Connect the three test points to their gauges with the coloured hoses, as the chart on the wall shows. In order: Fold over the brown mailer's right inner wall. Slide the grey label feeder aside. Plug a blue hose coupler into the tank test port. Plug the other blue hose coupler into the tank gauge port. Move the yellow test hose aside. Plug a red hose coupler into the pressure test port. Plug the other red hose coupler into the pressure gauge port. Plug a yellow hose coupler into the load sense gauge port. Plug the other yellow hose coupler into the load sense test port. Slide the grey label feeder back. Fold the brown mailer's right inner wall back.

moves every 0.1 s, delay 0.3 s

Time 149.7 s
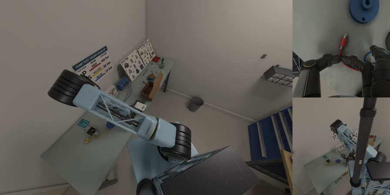C553 R448740346473596501464489593000t500488658i530594676m500508661r470598675e429569315

Rt500491500i500512490r500512491
Rt500496500i500505496m500504500r500507494
hold
hold
hold
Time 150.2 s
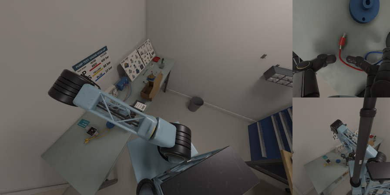C553 R448740346473596501464489593029t500473658i530622659m500525660r470620661e429569315

hold
hold
R501497499498500500500
R501493499497501500500
R501485500497501501500
R501479500498502503500m500501500
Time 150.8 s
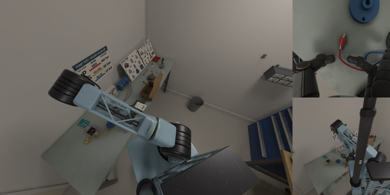C553 R448740346473596500464490593031t500471658i530625657m500526660r470625657e429569315

R502476499497503508500t500498500m500503500e515481510
R502476499496505513500
R503478499495507519500
R503481498495509524500
R503486498496509525500e512526553
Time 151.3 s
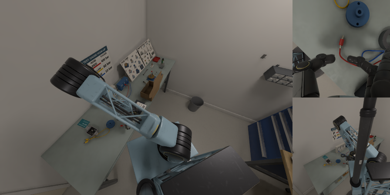C553 R448730346465594497469492595033t500471658i530625657m500528660r470625657e435560319

R503491499497509523500e510536552
R502497499498507519500e508537545
R502502500499505514500
R502506499
R501507499
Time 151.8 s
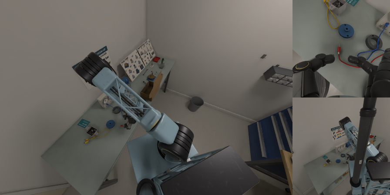C553 R449722344432574499487489599035t500470658i530625657m500529660r470625657e443567340

hold
R500501500500500501500
hold
hold
R497505499t500503500m500498500
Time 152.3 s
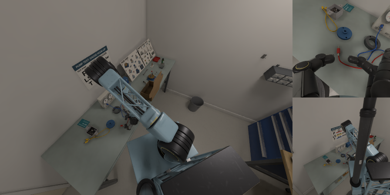C553 R449724344426567501491489599035t500470658i530625657m500529660r470625657e444577350

R495509499500499500500t500505500m500495500
R490516499500498500500
R486522498500498500500t500501499m500498499e489521498
R486525497500498500500t500504498i500497502m500493497r500496504e488524498
R488524498500498500500t500501500i500499500m500499500r500500499e490523499
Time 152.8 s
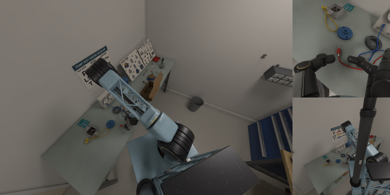C553 R447727344426567500490489599030t500473658i530625657m500526660r470625657e443579350

R492521500t500501499i500499500m500496499r500499501e493520500
R496517499t500505498i500495505m500490497r500495504e495517501
R499513499t500499501i500502499m500501501r500502499e497514502
R500509500m500504502
R500507501
